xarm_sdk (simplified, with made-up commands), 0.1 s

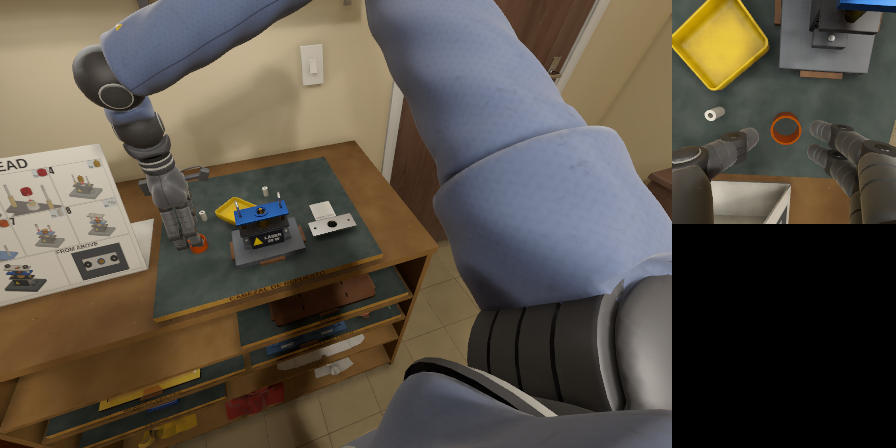R 731 -47 79, -1 0 -100, -96 27 1, 59, tips 0 -42 176, 15 40 178, -15 40 178. Base. Camera 125 -51 587, 58 -41 -70, -57 -82 0
arm.set_servo_cartesian([731.0, -47.0, 79.0, 179.6, -0.4, -105.6])
arm.set_gripper_position(330)
arm.move_thumb(0.0, -41.7, 176.4)
arm.move_index(15.2, 40.0, 178.1)
arm.move_middle(-15.2, 39.8, 177.8)
base.move(0.0, 0.0, 0.0)

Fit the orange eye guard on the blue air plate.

arm.set_servo_cartesian([730.3, -48.1, 74.2, 179.8, -0.1, -105.6])
arm.set_gripper_position(331)
arm.move_thumb(0.0, -41.1, 176.4)
arm.move_index(15.2, 39.5, 178.1)
arm.move_middle(-15.2, 39.4, 177.9)
base.move(0.1, 0.0, 0.0)
